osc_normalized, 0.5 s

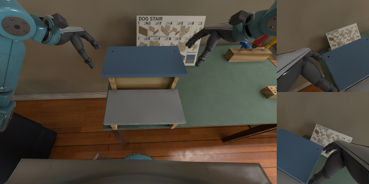R 498 -203 1099, -3 43 -90, 100 3 -3, 96, tips 15 -12 123, 21 105 124, 4 106 126. L 485 173 1097, 0 -44 -90, -100 -5 2, 96, tips 15 12 123, 21 -102 125, 4 -106 125. Base. Camera 132 1 1371, 56 1 -83, 2 -100 0

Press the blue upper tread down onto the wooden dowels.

[0.035, 0.091, 0.004, -0.210, -0.077, 0.254, -0.73, 0.000, 0.070, 0.009, -0.001, -0.070, 0.012, 0.000, -0.047, -0.002, 0.042, -0.096, 0.006, 0.220, -0.060, -0.254, -0.71, 0.000, -0.080, 0.012, -0.002, 0.044, 0.011, 0.000, 0.051, 0.003, 0.000, 0.000, 0.000]
